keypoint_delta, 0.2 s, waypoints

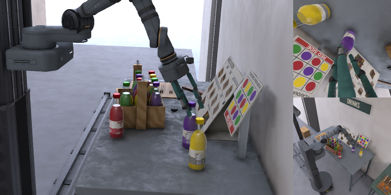R 189 507 1428, 47 88 -5, -88 47 10, 50. Base. Camera 660, 1 31 95, 100 -3 0

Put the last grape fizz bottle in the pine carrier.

R510494499481518504475504505
